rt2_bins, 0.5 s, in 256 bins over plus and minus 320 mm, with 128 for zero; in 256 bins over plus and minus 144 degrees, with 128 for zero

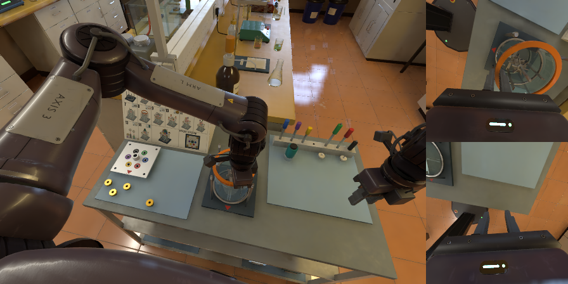R 431 -280 271, 0 0 -100, 36 -93 0, 34. L 430 34 184, 0 0 -100, 94 35 0, 10. Base. Camera 129 21 750, 60 19 -78, 29 -96 0

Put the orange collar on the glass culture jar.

0 128 128 128 128 128 128 175 128 128 124 128 128 128 255 128 128 128
